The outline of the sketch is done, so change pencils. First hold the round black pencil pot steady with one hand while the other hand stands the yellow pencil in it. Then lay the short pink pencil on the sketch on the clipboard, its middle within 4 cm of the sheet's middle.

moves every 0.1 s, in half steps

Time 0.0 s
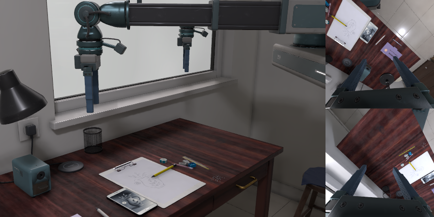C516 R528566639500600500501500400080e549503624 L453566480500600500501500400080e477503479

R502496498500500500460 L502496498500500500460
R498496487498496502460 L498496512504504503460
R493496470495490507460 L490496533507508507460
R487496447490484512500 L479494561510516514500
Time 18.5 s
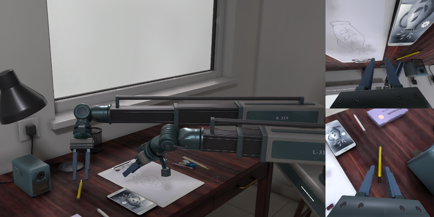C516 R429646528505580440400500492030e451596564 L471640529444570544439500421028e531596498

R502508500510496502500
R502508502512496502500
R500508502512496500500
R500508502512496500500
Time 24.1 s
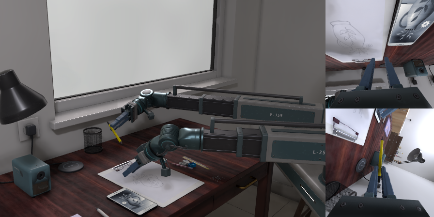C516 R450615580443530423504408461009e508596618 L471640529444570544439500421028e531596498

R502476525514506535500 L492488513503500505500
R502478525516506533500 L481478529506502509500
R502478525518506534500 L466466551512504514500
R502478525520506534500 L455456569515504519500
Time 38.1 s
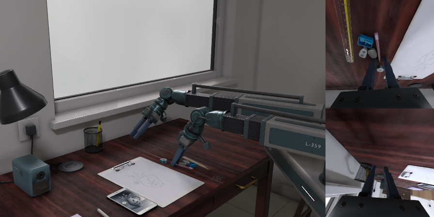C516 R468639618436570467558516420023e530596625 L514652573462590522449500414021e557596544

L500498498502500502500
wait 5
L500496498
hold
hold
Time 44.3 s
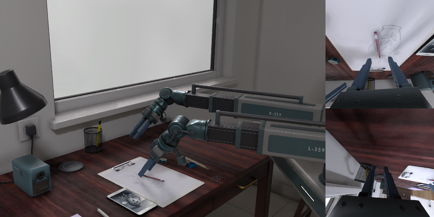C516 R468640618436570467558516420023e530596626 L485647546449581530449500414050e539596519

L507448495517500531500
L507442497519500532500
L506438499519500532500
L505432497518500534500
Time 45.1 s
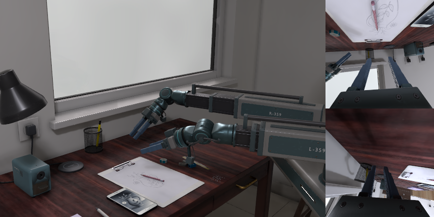C516 R468640618436570467558516420023e530596626 L487623545422542546449500414050e559596508

L502472498506500511500
L502486498503500505500
hold
hold
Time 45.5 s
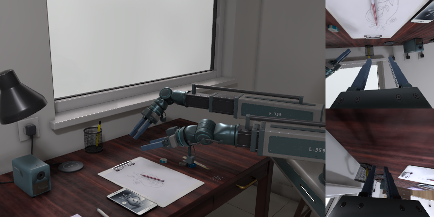C516 R468640618436570467558516420023e530596626 L487620545421539547450500414050e560596507

hold
hold
hold
hold
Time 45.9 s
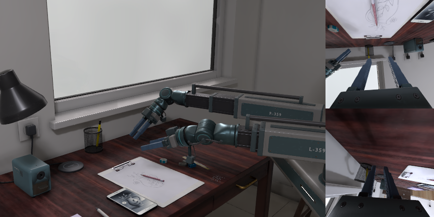C516 R468640618436570467558516420023e530596626 L487620545421539547449500414050e560596507

hold
hold
hold
hold
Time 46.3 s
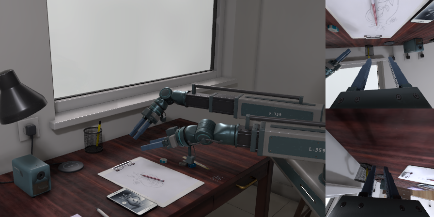C516 R468640618436570467558516420023e530596626 L487620545421539547449500414050e560596507

done
